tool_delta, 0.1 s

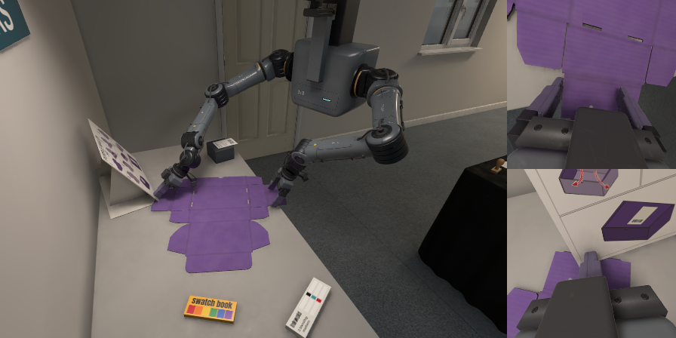R -398 731 911, -69 67 -29, -39 0 92, 0. L 96 737 918, -42 90 8, -7 -12 99, 94. Base. Camera 760, 1 55 84, 100 -2 0

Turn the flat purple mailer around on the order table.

R502498505501500500500 L498511502497499499500 B500500500
